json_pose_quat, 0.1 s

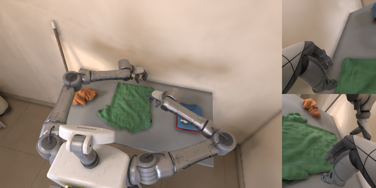R 565 -204 120, 6 7 -100, 52 85 9, 34, tips 14 26 134, 25 76 135, 7 76 135, -11 77 131. L 771 -77 111, 5 -7 -100, -64 76 -9, 35, tips 14 -25 134, 25 -76 135, 7 -77 135, -11 -77 131. Base. Camera -125 -241 1104, 61 11 -79, 19 -98 1
{"right": {"position": [0.565, -0.204, 0.120], "rotation": [0.017, 0.273, 0.961, 0.043], "gripper": 0.034, "thumb": [0.014, 0.026, 0.134], "index": [0.025, 0.076, 0.135], "middle": [0.007, 0.076, 0.135], "ring": [-0.011, 0.077, 0.131]}, "left": {"position": [0.771, -0.077, 0.111], "rotation": [0.014, -0.342, 0.939, -0.041], "gripper": 0.035, "thumb": [0.014, -0.025, 0.134], "index": [0.025, -0.076, 0.135], "middle": [0.007, -0.077, 0.135], "ring": [-0.011, -0.077, 0.131]}, "base": [0.000, 0.000, 0.000]}

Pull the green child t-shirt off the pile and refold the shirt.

{"right": {"position": [0.542, -0.202, 0.107], "rotation": [0.007, 0.201, 0.979, 0.037], "index": [0.025, 0.075, 0.135]}, "left": {"position": [0.773, -0.095, 0.098], "rotation": [0.012, -0.293, 0.955, -0.037], "thumb": [0.015, -0.025, 0.134]}}
